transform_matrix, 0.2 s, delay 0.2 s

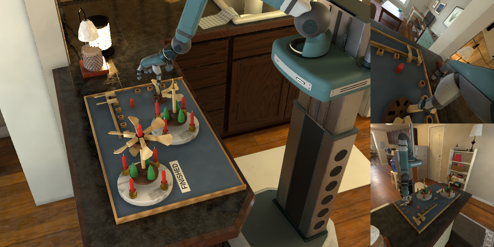R 499 -412 1003, 11 -11 -99, 70 -69 15, 45, tips 15 6 125, 15 89 126, 6 44 73. Base. Camera 955 994 2008, -31 -70 -65, -91 41 -1
matrix: 0.702 0.705 0.106 0.499 0.713 -0.693 -0.106 -0.412 -0.002 0.150 -0.989 1.003; gripper: 0.045; thumb: 0.015 0.006 0.125; index: 0.015 0.089 0.126; middle: 0.006 0.044 0.073
base: 0.000 0.000 0.000

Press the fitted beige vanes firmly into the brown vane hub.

matrix: 0.701 0.705 0.107 0.499 0.713 -0.693 -0.107 -0.412 -0.001 0.151 -0.988 0.994; gripper: 0.049; thumb: 0.015 0.003 0.124; index: 0.015 0.091 0.125; middle: 0.006 0.044 0.074
